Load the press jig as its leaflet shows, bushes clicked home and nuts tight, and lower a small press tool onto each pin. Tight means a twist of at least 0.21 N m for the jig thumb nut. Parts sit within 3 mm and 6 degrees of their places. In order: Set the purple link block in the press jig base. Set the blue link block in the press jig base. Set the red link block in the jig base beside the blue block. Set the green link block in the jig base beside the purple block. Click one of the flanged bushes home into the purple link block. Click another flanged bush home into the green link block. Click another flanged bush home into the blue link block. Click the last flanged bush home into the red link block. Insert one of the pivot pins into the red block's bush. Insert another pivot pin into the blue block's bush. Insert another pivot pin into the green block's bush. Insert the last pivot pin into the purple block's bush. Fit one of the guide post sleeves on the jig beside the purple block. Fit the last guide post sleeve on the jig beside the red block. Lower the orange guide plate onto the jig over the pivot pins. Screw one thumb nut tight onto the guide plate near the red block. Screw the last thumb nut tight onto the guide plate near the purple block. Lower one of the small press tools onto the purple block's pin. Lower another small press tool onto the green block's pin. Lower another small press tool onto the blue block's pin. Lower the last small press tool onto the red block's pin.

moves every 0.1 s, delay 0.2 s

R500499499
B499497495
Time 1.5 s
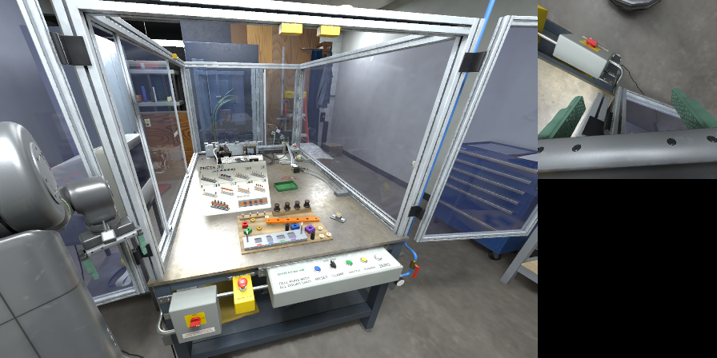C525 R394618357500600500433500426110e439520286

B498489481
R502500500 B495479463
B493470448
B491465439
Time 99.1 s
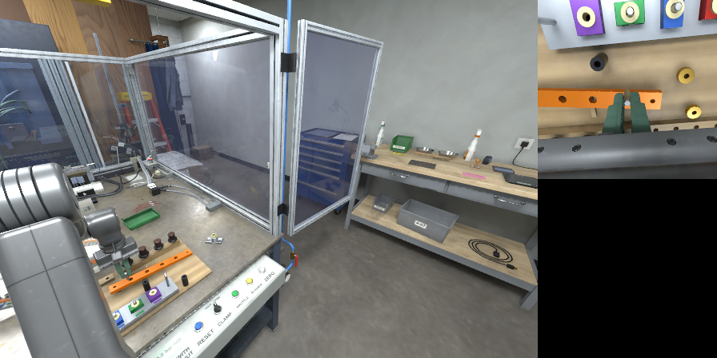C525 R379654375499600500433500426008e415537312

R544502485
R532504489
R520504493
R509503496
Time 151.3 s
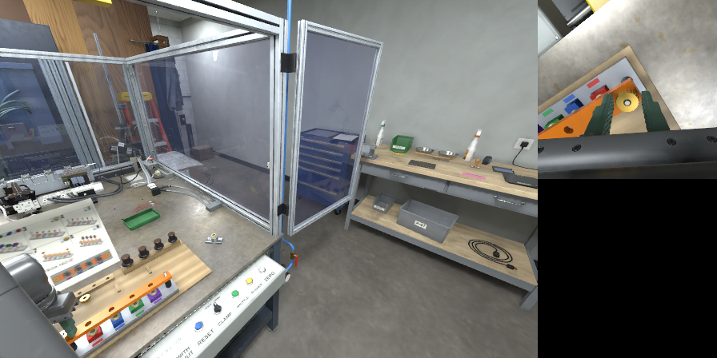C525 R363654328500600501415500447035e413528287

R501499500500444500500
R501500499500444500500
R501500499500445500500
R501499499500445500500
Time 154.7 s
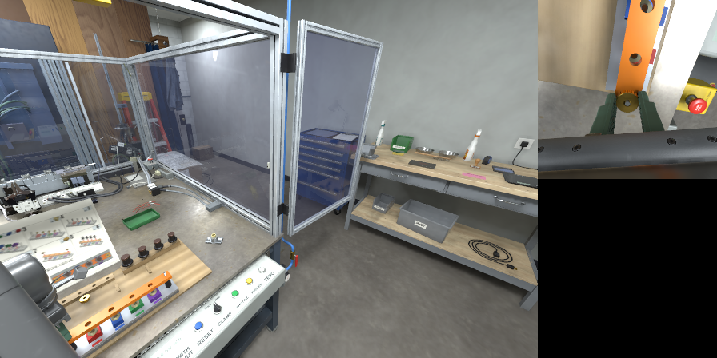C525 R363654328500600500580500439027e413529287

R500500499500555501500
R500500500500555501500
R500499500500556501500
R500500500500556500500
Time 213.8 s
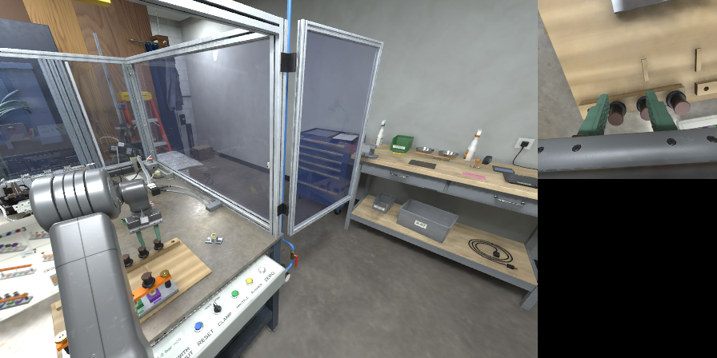C525 R382644411500600500428500431046e415551332

R489518527501495500500
R494515514
R498509504501499501500
hold
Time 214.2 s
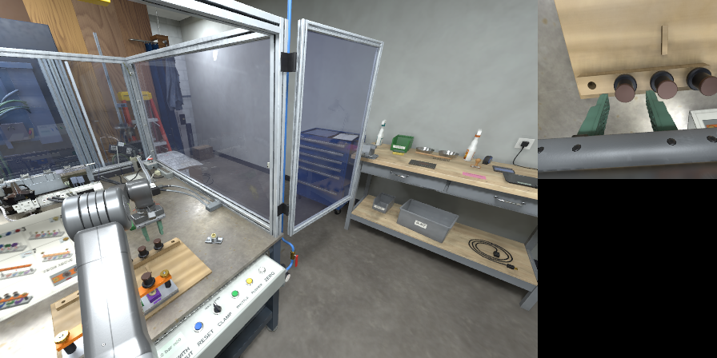C525 R377652423500600500433500426046e410565341

R500501499500500500500
hold
hold
R500502499
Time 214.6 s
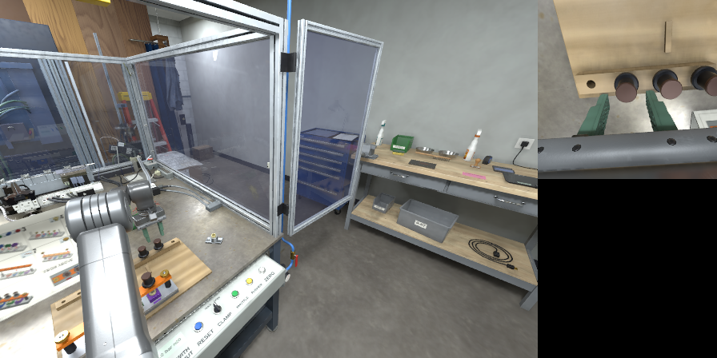C525 R377653424500600500434500425046e410566342

R501506499
R501510499
R501512499
R500511499
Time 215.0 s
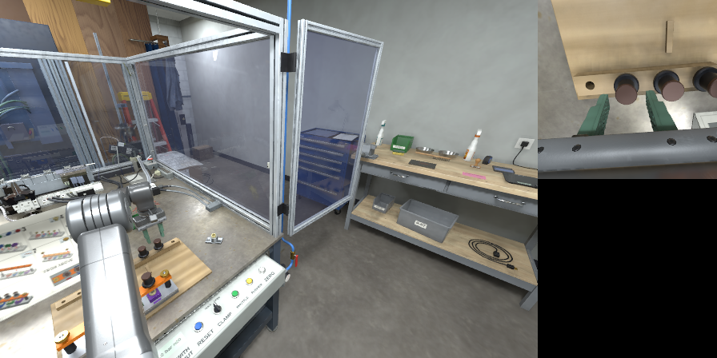C525 R377656424500600500434500425046e410567342

R500508499
R500504499
hold
hold
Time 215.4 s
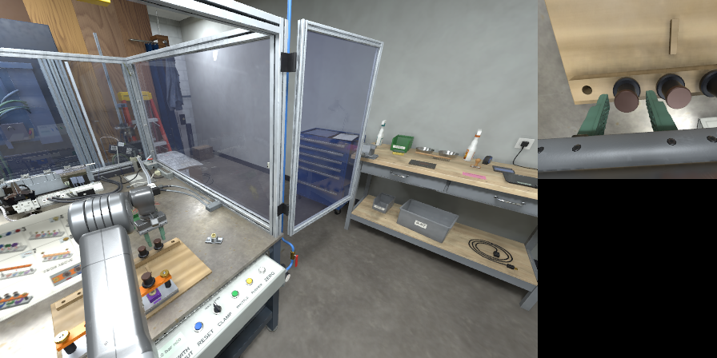C525 R377660424500600500434500425046e409568343

R500499498500500500473
hold
hold
hold
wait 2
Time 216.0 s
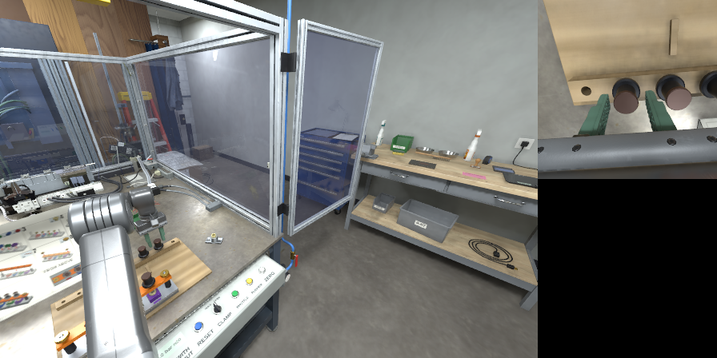C525 R377660424500600500434500425029e409568343

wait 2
R500494499
R500489499
R500485499
R501483499
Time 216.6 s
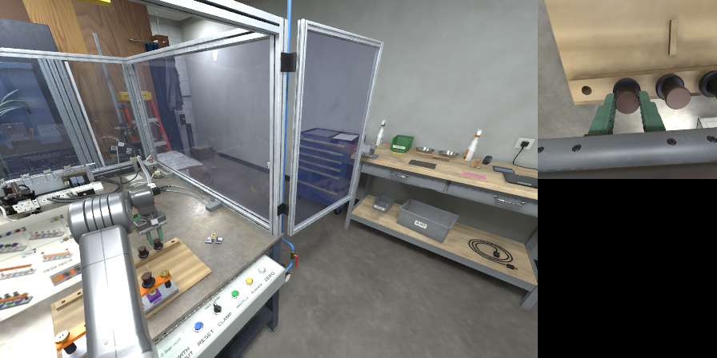C525 R377658424500600500433500425029e409567342

R501480497
R502477493
R504473480
R506471467
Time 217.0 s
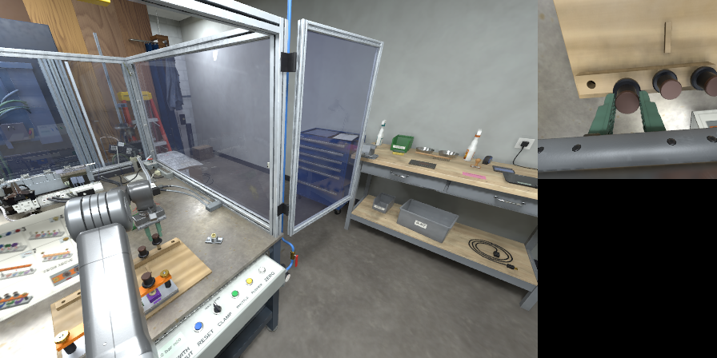C525 R377650423500600500433500425029e411564340

R508474456
R509480451
R510485449
R510489448
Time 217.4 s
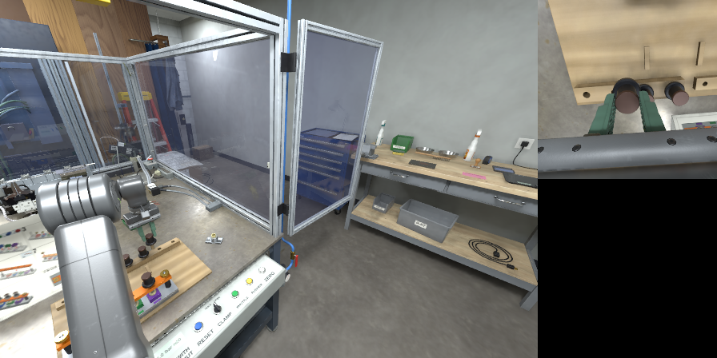C525 R380640406500600500434500425029e416547327

R510492447
R511493446
R511495446
R510497448
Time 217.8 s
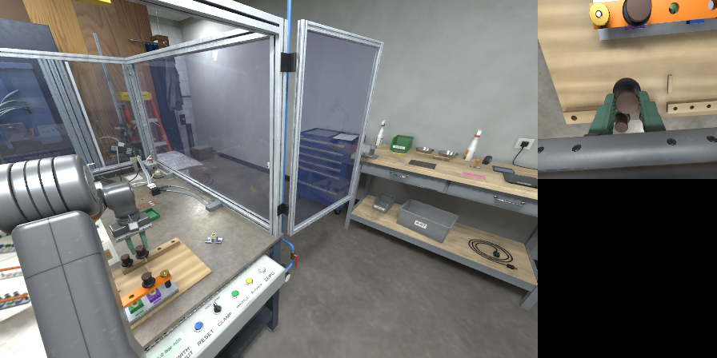C525 R385637384500600500434500425029e422533311

R510500451
R509502456
R507503467
R504503480
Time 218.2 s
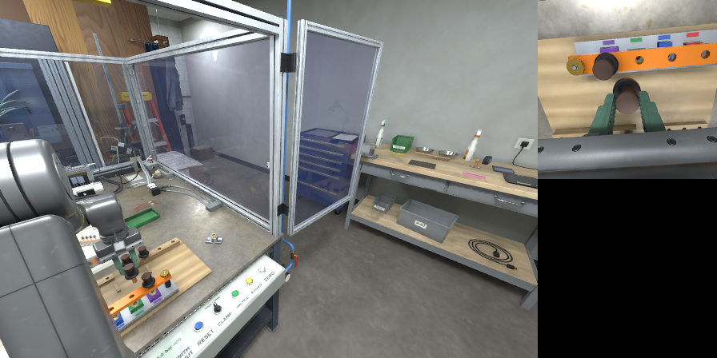C525 R389637364500600500433500425029e428525298

R502502491
hold
hold
hold
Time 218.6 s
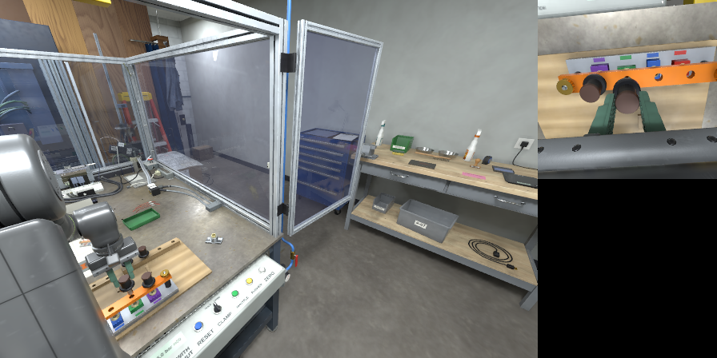C525 R390638358500600500433500425029e429524295

hold
R500503499500500501500
R500507499499500501500
R500508500499500501500
R500506500
R501505499
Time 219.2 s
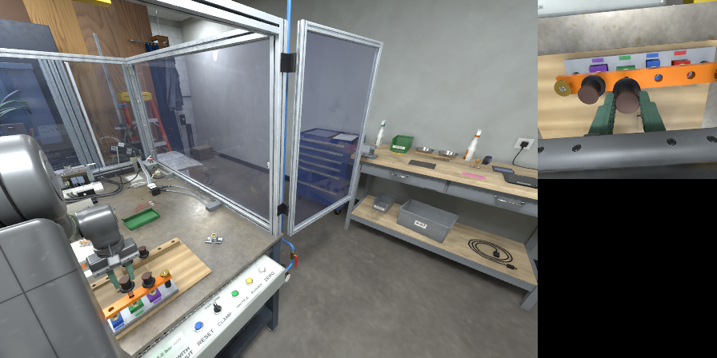C525 R390640358499600499433499425029e428525297

R501507499
R500510499
R500512499
R501510499
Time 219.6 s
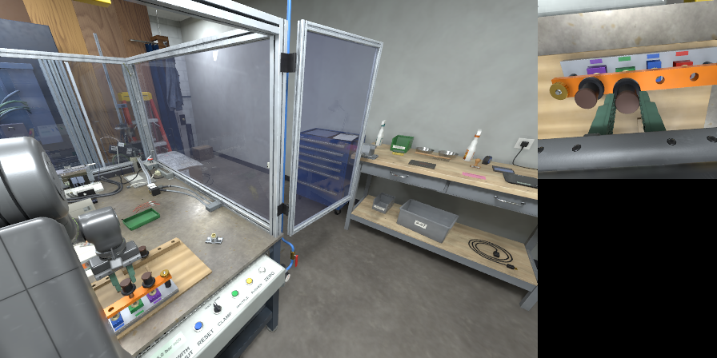C525 R390643358499600499433498425029e427526298

R501507499
hold
hold
hold
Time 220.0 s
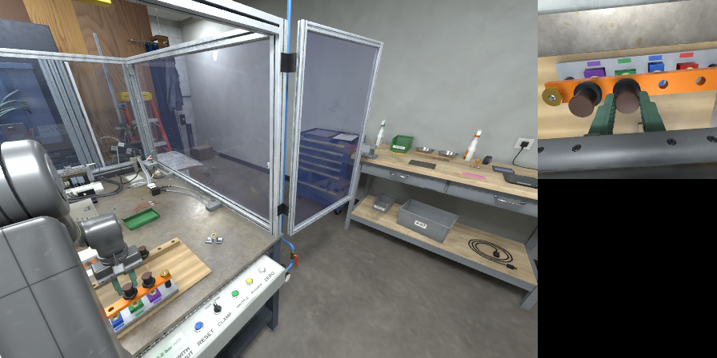C525 R390647358499600499434498425029e426527299

R500501500500500500514
R500501499500500500510
R501501499
hold
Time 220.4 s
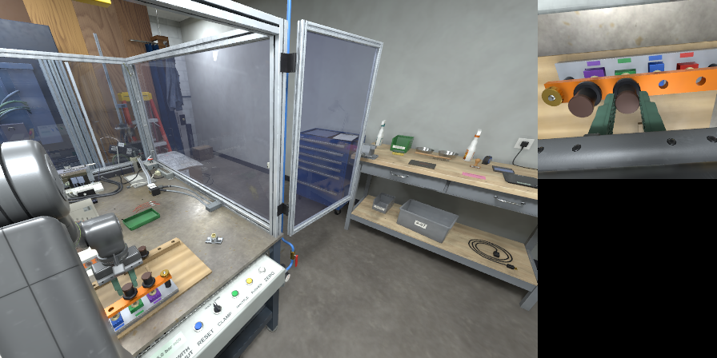C525 R389647359499600499434498425029e425527300

hold
hold
R500496499
R500490499
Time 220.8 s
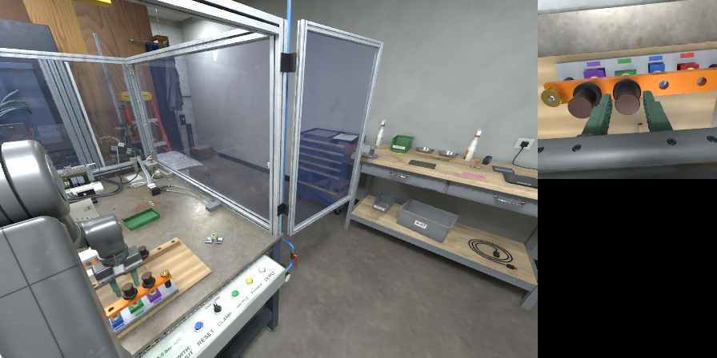C525 R390648358499600499434498425039e425527300

R498486506
R493485518
R487488531
R483493540
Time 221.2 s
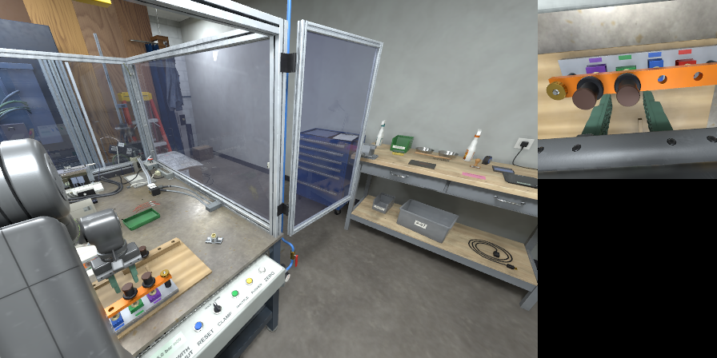C525 R388643362499600499434498425039e426527300

R481498545501500500507
R480501546
R481502546
R481504546
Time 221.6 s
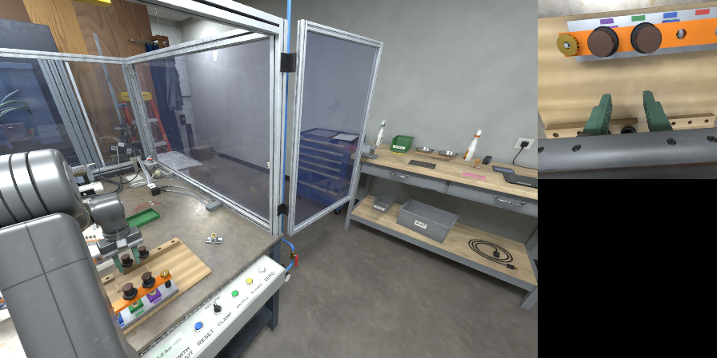C525 R380641380499600499434499425039e419535311

R481506545501500499500
R481509545
R482512542
R485517536
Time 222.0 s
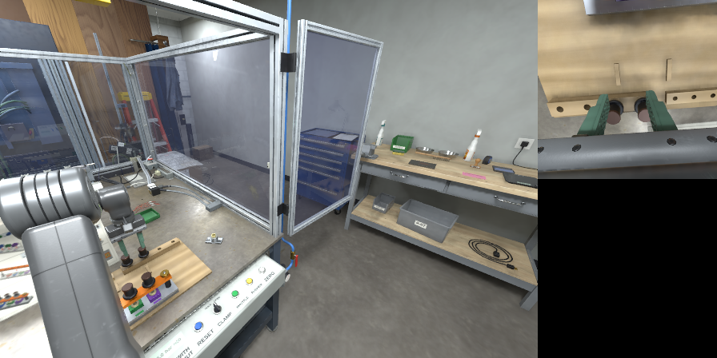C525 R372644400500600500434500425046e411548325

R489518526
R494515514
R498509504
hold
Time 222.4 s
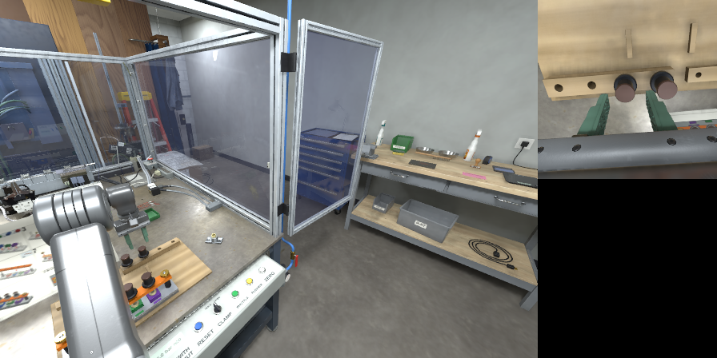C525 R367652412500600500434500425046e406560334

R500500499
hold
hold
R500503499
R501507499
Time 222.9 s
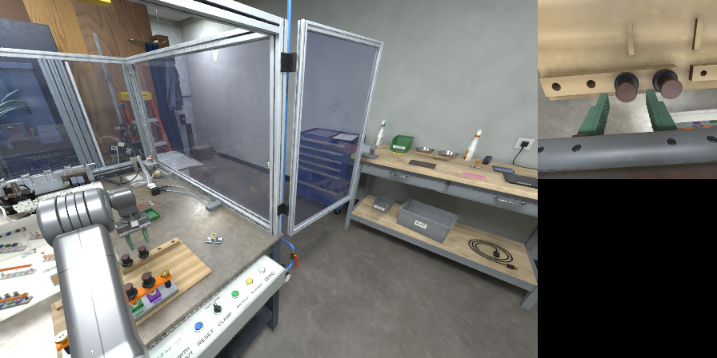C525 R366653412500600500434500425046e406561335

R501511499
R501512499
R500511499
R500509499
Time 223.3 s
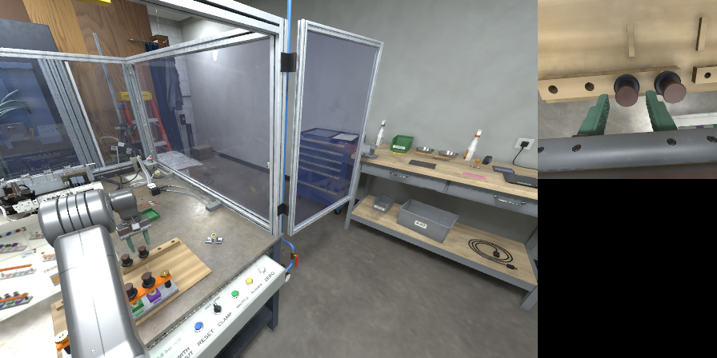C525 R367657412500600500434500425046e405562335

hold
hold
hold
R500499499500500500473
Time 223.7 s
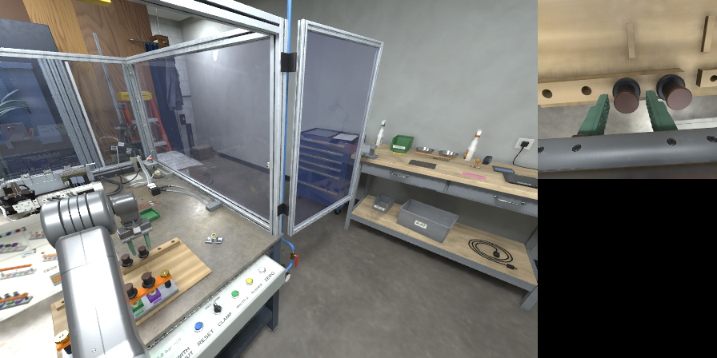C525 R366660412500600500434500425046e405563336

hold
hold
hold
hold
hold
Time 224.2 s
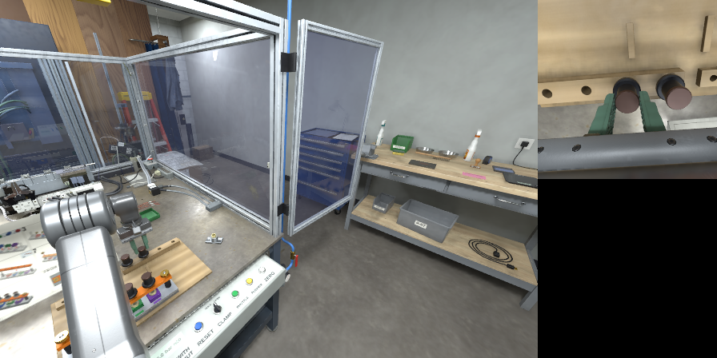C525 R366660412500600500434500425029e404564336

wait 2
R501495499
R501490499
R501485499
R500483499
R500480497
R501477493
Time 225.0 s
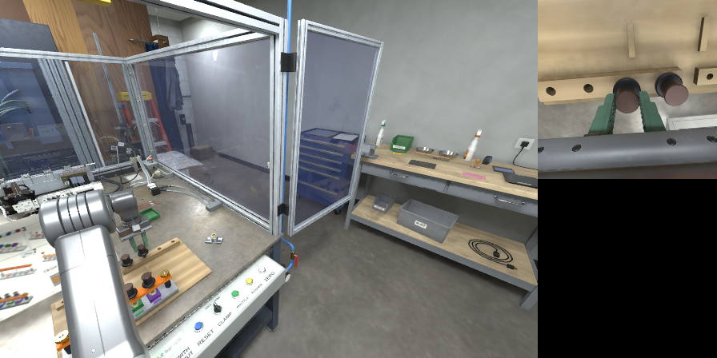C525 R367655412500600500434500425029e405561335

R504473481
R507472469
R509474458
R510480452
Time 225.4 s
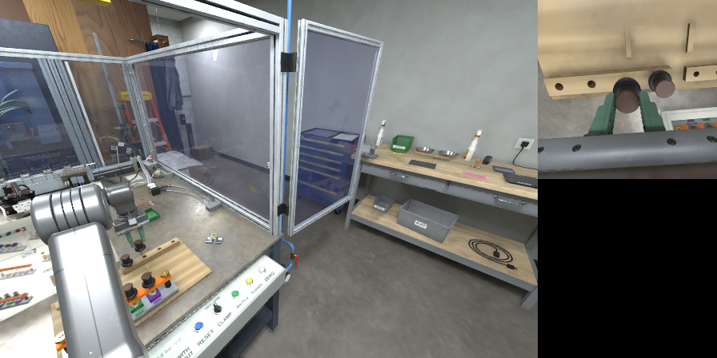C525 R368646407500600500434500425029e409552328

R511485449
R512489448
R512491448
R511493448
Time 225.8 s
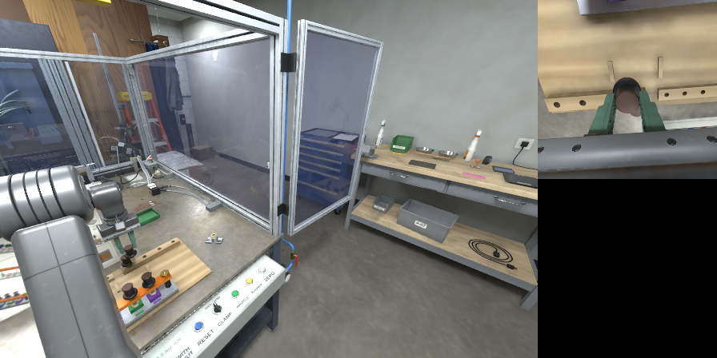C525 R372638387500600501434500425029e415537313

R511496448
R511498448
R511499451
R510501456
